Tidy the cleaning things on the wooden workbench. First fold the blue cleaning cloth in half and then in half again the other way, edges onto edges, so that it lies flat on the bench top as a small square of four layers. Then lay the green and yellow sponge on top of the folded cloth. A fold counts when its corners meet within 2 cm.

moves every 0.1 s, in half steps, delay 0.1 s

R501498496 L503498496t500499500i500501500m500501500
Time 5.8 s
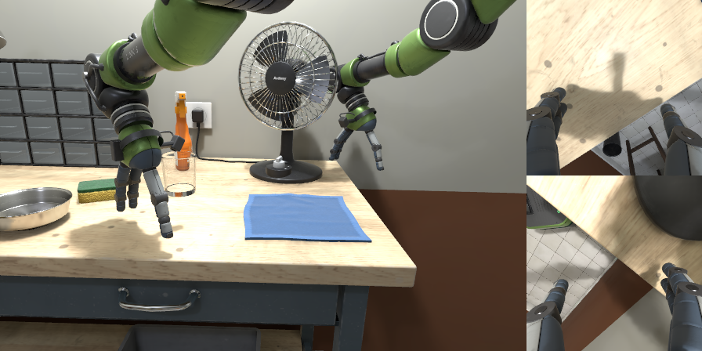C517 R568558486500600500430500572126t500425646i512574647m488574647e593474424 L452559384500600500569500428126t500575645i512426647m488426647e496472338

R510500500502502500500 L499498504502492502500t500491500i500509500m500509500
R522504504504504503500 L497498516503478507500t500488500i500512500m500512500
R541510508507508503500 L494494529502460513500t500489500i500511500m500511500
R557514511511512506500 L499490538501444515500t500489500i500511500m500511500
R571516513513514507500 L509484540499430514500t500489500i500511500m500511500
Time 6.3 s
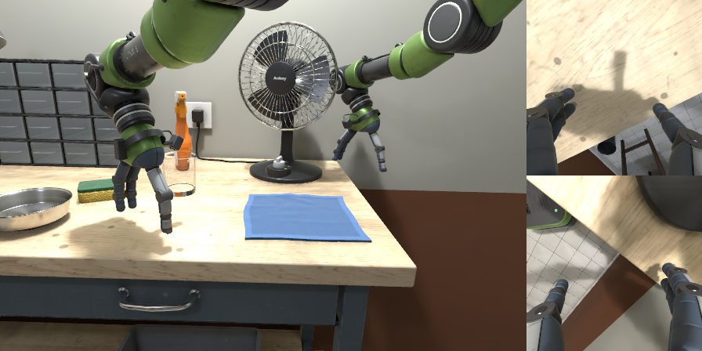C517 R572559487499600502432498574126t500425646i512574647m488574647e595476424 L451559387496600500578503438108t500563646i512438647m488438647e496471338

R581516513515516507500 L523478539500420512500t500489500i500511500m500511500
R588516511517518505500 L540472534498414510500t500489500i500511500m500511500
R590516507517518505500 L560472526497410507500t500489500i500511500m500511500
R587512502517518505500 L579472515497410506500t500489500i500511500m500511500
R580508499516516503500 L597474504499408504500t500489500i500511500m500511500
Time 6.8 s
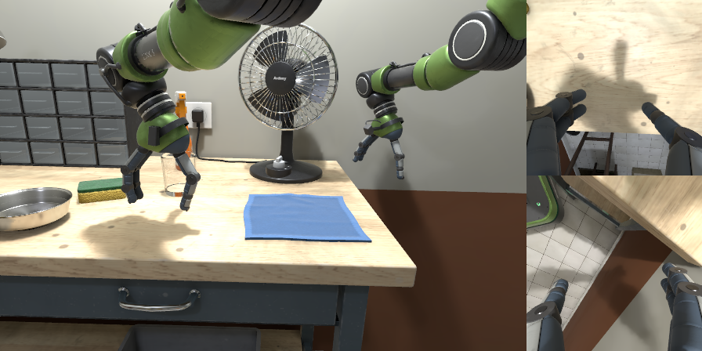C517 R588563490495599513442487580126t500425646i512574647m488574647e605484417 L457554395489599494599510489074t500546646i512455647m488455647e500476337

R565506498514514503500 L611476495501408504500t500499500i500501500m500501500
R554502496512510502500 L621478486504408503500t500490498i500508499m500508499
R537500497508508501500 L626482481506408503500t500496500i500504500m500504500
L626486477507408503500t500495500i500505500m500505500
R509498498 L627488475509410504500t500492499i500507499m500507499
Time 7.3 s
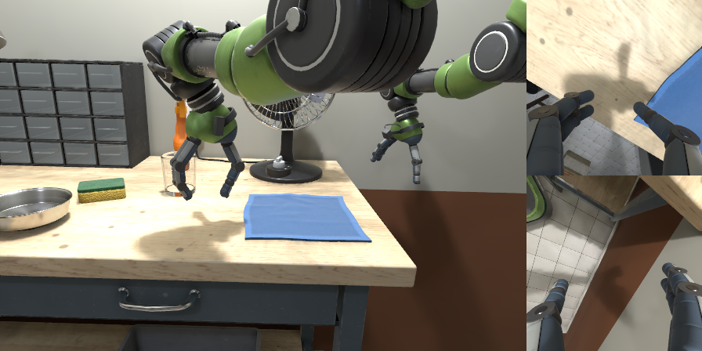C517 R600564490495598521449479583126t500425646i512574647m488574647e612489410 L479550394491599489586514549054t500535645i512465647m488465647e518490323

L627492475510410502500t500481495i500515497m500515497
L625498473512410500500t500501500i500501500m500501500
L626506471513408498500i500496501m500496501
L618514470515414499500
L606520469515422497500
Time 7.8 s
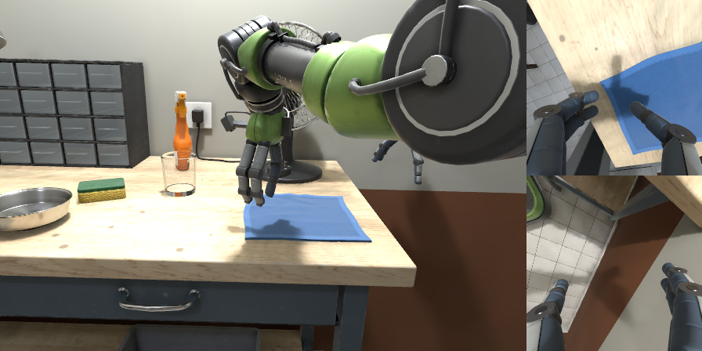C517 R601564490495598522449479584126t500425646i512574647m488574647e612489410 L504550389495600491540510591046t500532645i512469646m488469646e536499302

L589524470515436495500
L570524475515450495500
L548520481511466496500
hold
hold
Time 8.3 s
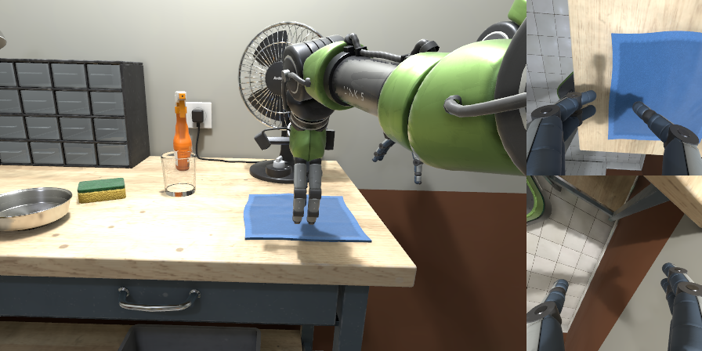C517 R600564490495598522449479584126t500425646i512574647m488574647e612489410 L520554384500600499503501600051t500535645i512467647m488467647e544500285

hold
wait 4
R501496496 L501500496
L501500494500498500500
hold
hold
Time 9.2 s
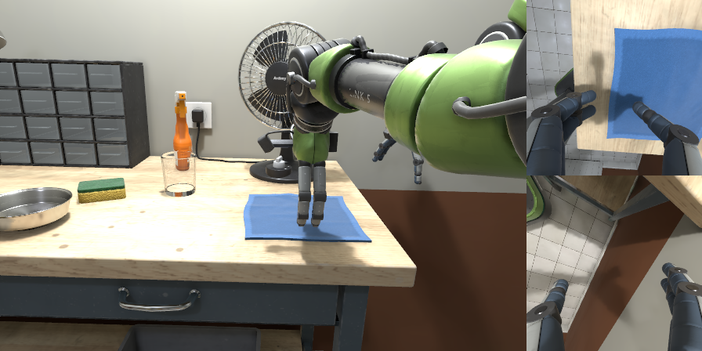C517 R601564490495597522449479584126t500425646i512574647m488574647e612489410 L521555384500600500501500600051t500535645i512467647m488467647e544500283

L501498496
hold
hold
L500514498
L502528500
L502540500
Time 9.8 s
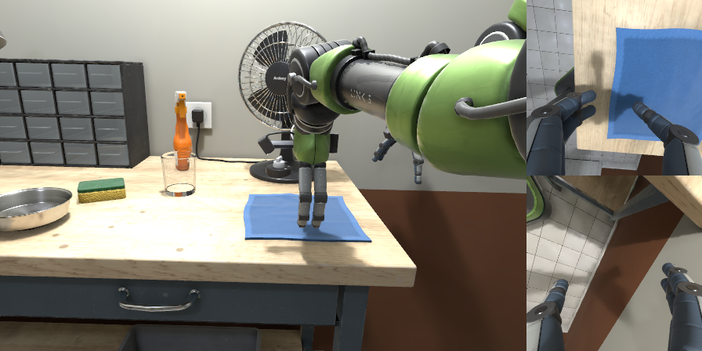C517 R601564490495598522449479584126t500425646i512574647m488574647e612489410 L521556384500600500500500600051t500535645i512467647m488467647e544499283

L502542500
L500538498
L500528498
L498520498
L500512498
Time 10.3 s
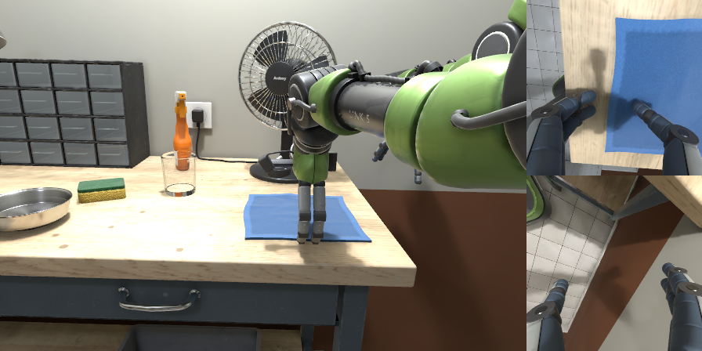C517 R601564490495598522449479584126t500425646i512574647m488574647e612489410 L521563384500600500500500600051t500535645i512467647m488467647e544500284

hold
hold
hold
L501502496
L499506496
hold
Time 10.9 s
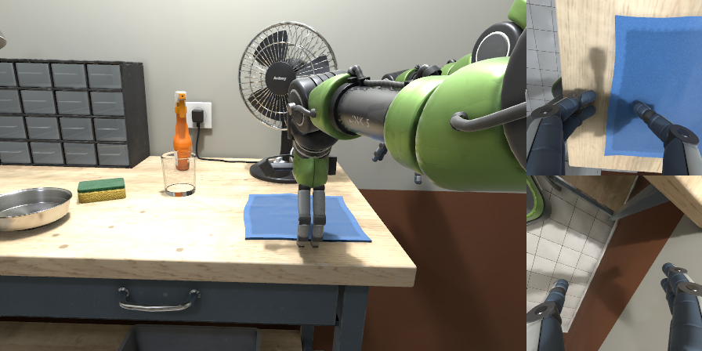C517 R601564490495598522449479584126t500425646i512574647m488574647e612489410 L521564384500600500500500600051t500535645i512467647m488467647e544500284

hold
hold
Lt500496500i500504500m500504500
Lt500495500i500505500m500505500
Li500505500m500505500
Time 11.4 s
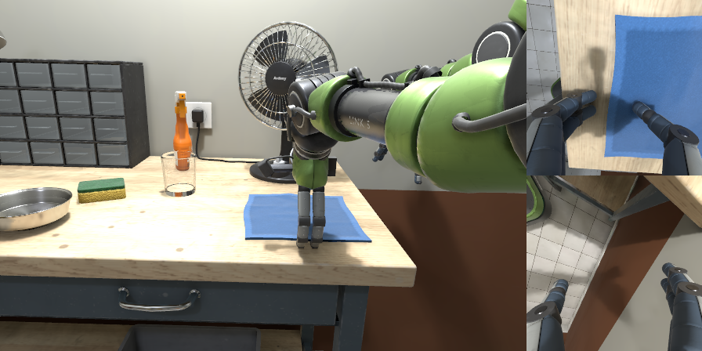C517 R601564490495598522449479584126t500425646i512574647m488574647e612489410 L521565384500600500500500600048t500534645i512468647m488468647e544500284

L501502496t500495500i500505500m500505500
Lt500495500i500505500m500505500
Li500505500m500505500
Lt500495500i500505500m500505500
Lt500495500i500505500m500505500
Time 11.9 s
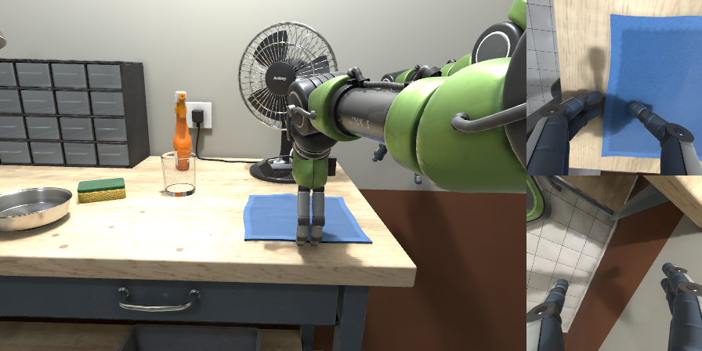C517 R601564490495598522449479584126t500425646i512574647m488574647e612489410 L521565384500600501500499600036t500529645i512476647m488476647e544500284

Li500505500m500505500
Lt500496500i500505500m500505500
Lt500496500i500505500m500505500
Lt500496500i500505500m500505500
Lt500496500i500505500m500505500
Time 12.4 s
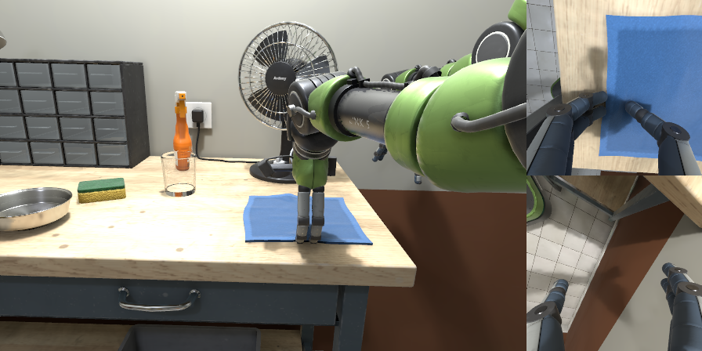C517 R601564490495598522449479584126t500425646i512574647m488574647e612489410 L521565384500600500500500600024t500524645i512483647m488483647e544500284

Lt500496500i500505500m500505500
Lt500496500i500505500m500505500
Lt500496500i500505500m500505500
Lt500496500i500505500m500505500
Lt500496500i500505500m500505500
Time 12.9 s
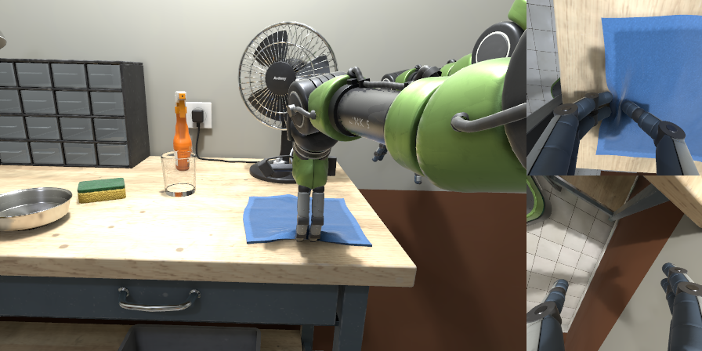C517 R601564490495598522449479584126t500425646i512574647m488574647e612489410 L521565384500600500500500600013t500519645i512490647m488489647e544500284

Lt500496501i500505500m500506500
Lt500496501i500506500m500506500
Lt500495500i500506500m500506500
Lt500499499i500504499m500503499
Lt500486494i500511495m500511495
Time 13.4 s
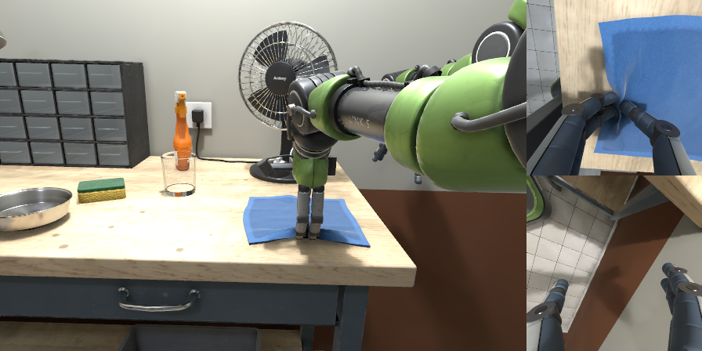C517 R601564490495598522449479584126t500425646i512574647m488574647e612489410 L521565385500600501500499600003t500516646i512496648m488496648e544500284

Lt500474487i500519489m500520489
Lt500466480i500525484m500526484
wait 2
L501496496t500469481i500524485
L500490498
L501474504
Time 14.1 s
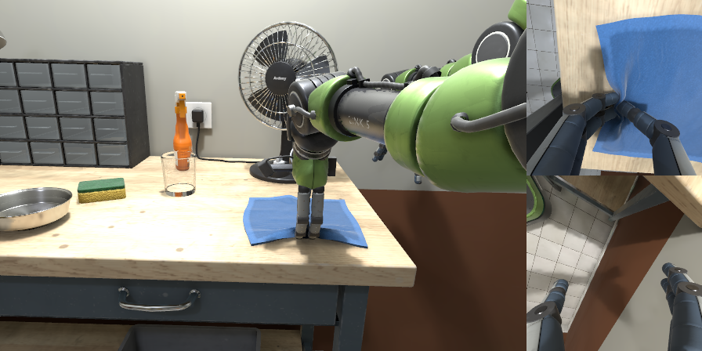C517 R601564490495598522449479584126t500425646i512574647m488574647e612489410 L521565384500600500500500600000t500513645i512498646m488498646e544500284

L501456516
R501498496 L501440529
L501430539
L501430547
L502432555
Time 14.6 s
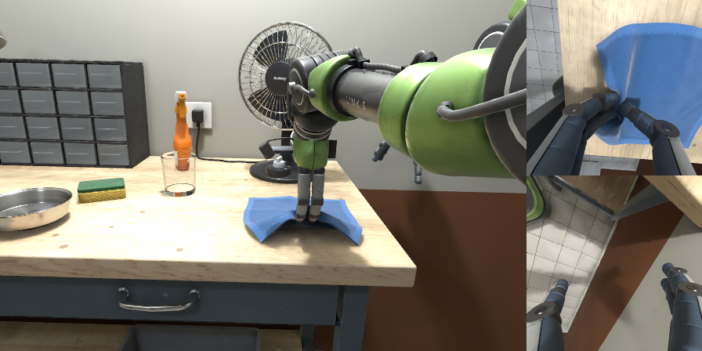C517 R601564490495597522449479584126t500425646i512574647m488574647e612489409 L521557388500600500500500600000t500513645i512498646m488498646e543500287

L503448562
L504462566
L503482568
L503500568
L502522565
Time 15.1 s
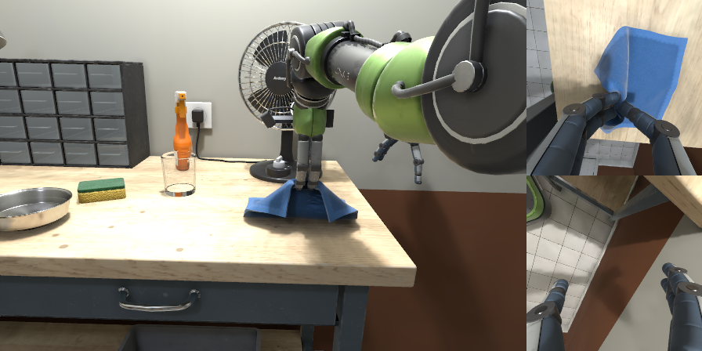C517 R601564490495598522449479584126t500425646i512574647m488574647e612489409 L521547401500600500500500600000t500513645i512498646m488498646e540499299

L503538562
L502552553
L502560545
L502560533
L501554525
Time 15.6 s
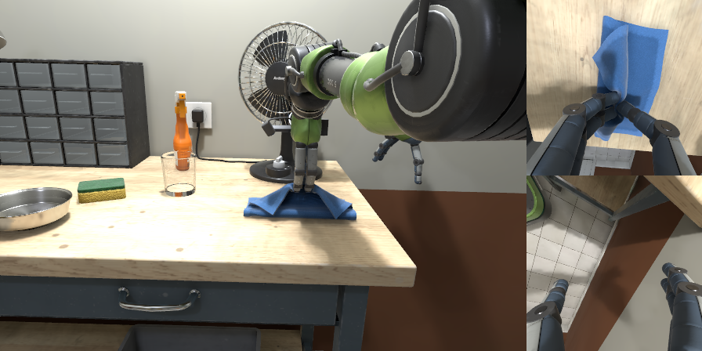C517 R601564490495598522449479584126t500425646i512574647m488574647e612489409 L522555413500600499500501600000t500513645i512498646m488498646e538497311

L502536513
hold
hold
hold
hold
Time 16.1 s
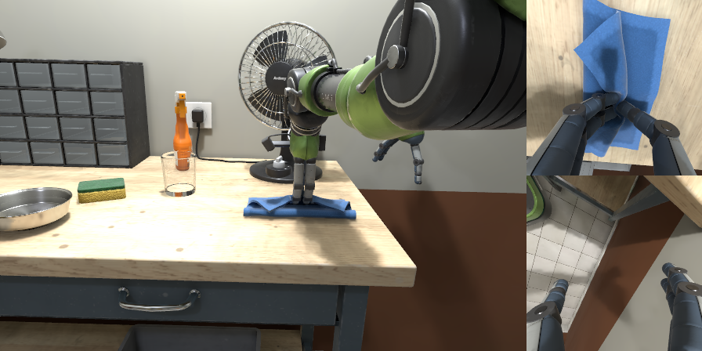C517 R601564490495598522449479584126t500425646i512574647m488574647e612489409 L522562417500600500500500600000t500513645i512498646m488498646e538496314

hold
hold
hold
hold
hold
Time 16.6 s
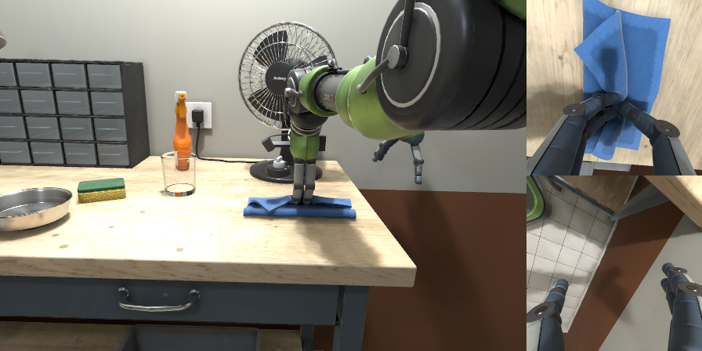C517 R601564490495598522449479584126t500425646i512574647m488574647e612489409 L522562417500600500500500600000t500513645i512498646m488498646e538496314

hold
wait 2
Lt500474485i500519489m500518489
Lt500493495i500498497m500498497
Lt500514500i500477500m500477500
Lt500521502i500476501m500472501
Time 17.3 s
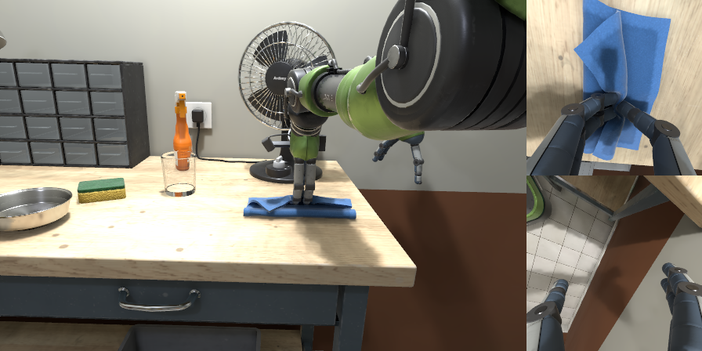C517 R601564490495598522449479584126t500425646i512574647m488574647e612489409 L522562417500600500500500600000t500512643i512495645m488496645e538496314

Lt500524502i500470501m500470501
Lt500512501i500484500m500484500
Li500493500m500494500
Lt500499500
L500500500
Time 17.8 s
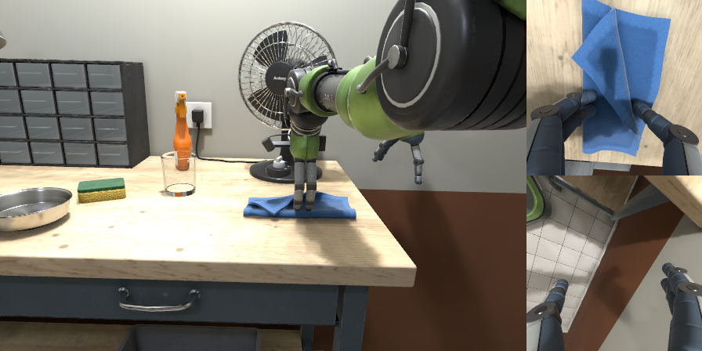C517 R601564490495598522449479584126t500425646i512574647m488574647e612489409 L522562417500600500500500600050t500534645i512467646m488467646e538496314

L502500502t500495499i500504499m500504499
L513500509t500491498i500507499m500507499
L526500513
L536498523507500497500t500496500
L538498536513500494500
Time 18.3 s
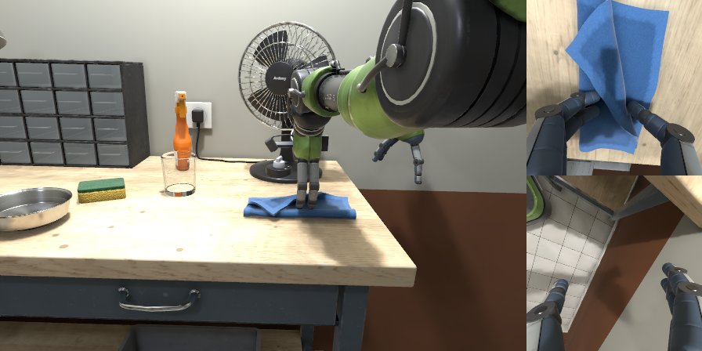C517 R601564490495598522449479584126t500425646i512574647m488574647e612489409 L524562418500600500500500600036t500526644i512473646m488473646e538496316

L532498547510500490500
L520496557498500487500t500507501i500494501m500494501
L500494545491500494500
L479492523493500507500m500495501
L463496493496500511500
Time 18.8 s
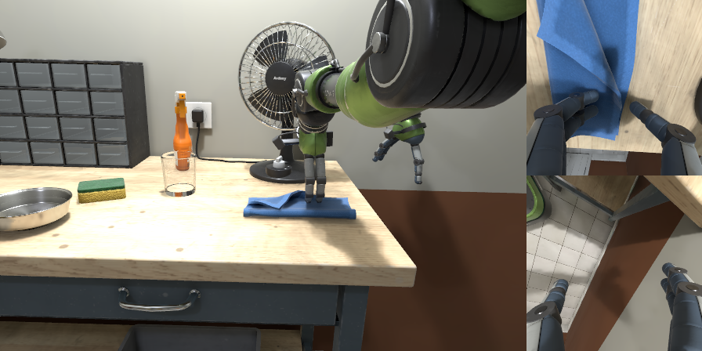C517 R601564490495598522449479584126t500425646i512574647m488574647e612489409 L529562428505600501500499600045t500531645i512469646m488469646e538493324

L452500475
L445502479
L442502497
L443498522
L449498541
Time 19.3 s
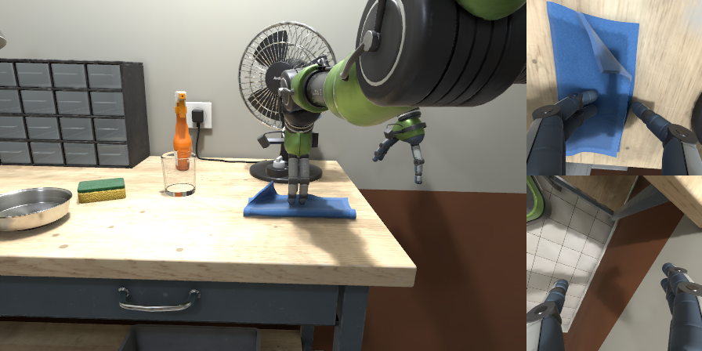C517 R601564489495597522449479583126t500425646i512574647m488574647e612489409 L519562426500600500500500600047t500532645i512468647m488468647e536493324

L458488549
L465472546
L468460529498516502500
L471454503495542503500
L469454482493572503500
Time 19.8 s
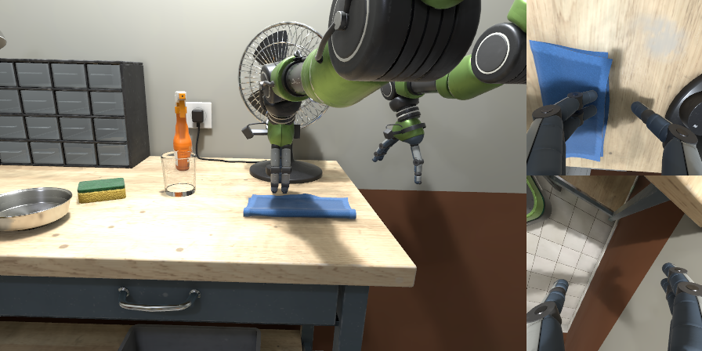C517 R601564490495598522449479584126t500425646i512574647m488574647e612489409 L511558435500600499504501600047t500532645i512468647m488468647e531488334

L465456469494594501500
L460460462494608499500
L457466459496616497500
L456480455499618496500
L456492451501618494500
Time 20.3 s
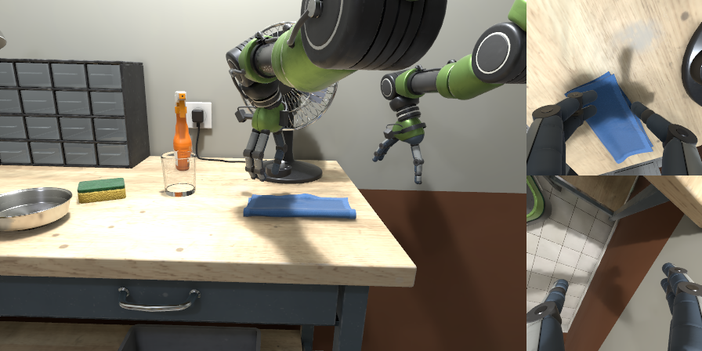C517 R601564490495598522449479584126t500425646i512574647m488574647e612489409 L503551428497600495564506576047t500532645i512468647m488468647e525486336

L463504450503612493500
L468514453503600493500
L475518459503584493500
L482518468503568494500
L488514477503548496500
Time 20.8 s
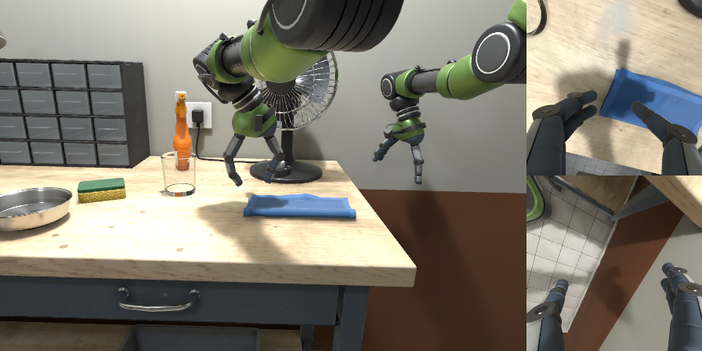C517 R601564490495597522449479584126t500425646i512574647m488574647e612489409 L496553420499600499599501516047t500532645i512468647m488468647e518481341

hold
hold
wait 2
L501498496
L501500496
L502508498502502502500
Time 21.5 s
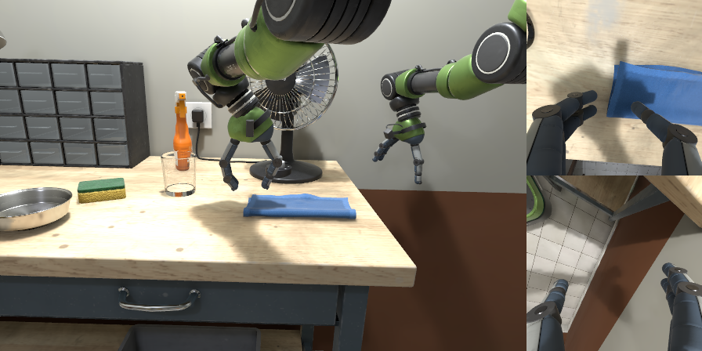C517 R601564490495598522449479584126t500425646i512574647m488574647e612489409 L495554418500600500600500500047t500532645i512468647m488468647e516479342

L502520498501504504500
L504530499501506504500
L502536500501506506500
L502536500
L502532498
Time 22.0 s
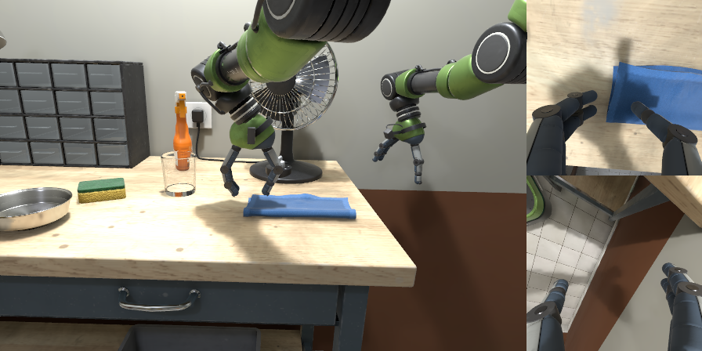C517 R601564490495598522449479584126t500425646i512574647m488574647e612489409 L496559418498600500600502498047t500532645i512468647m488468647e516478344

L501526496
L501520496
L501514496
L501510496
Lt500501500
